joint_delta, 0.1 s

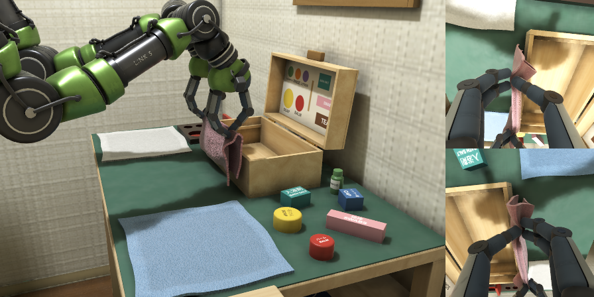R joints -17 16 100 -11 -77 -164, 595 -82 134, 0 0 -100, -100 -1 0, 0, tips 0 -5 140, 12 9 144, -12 10 145. L joints -17 16 99 -11 -77 -164, 600 84 135, 0 0 -100, 100 0 0, 0, tips 0 -4 140, 12 -21 145, -12 -21 145. Torso joints 634. Base. Camera 299 -868 397, 32 89 -34, 94 -34 0

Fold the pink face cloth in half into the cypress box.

R505515463502521499500t500520488i500481491m500480490 L505514463502524500500t500480485i500522491m500521492 B500500500
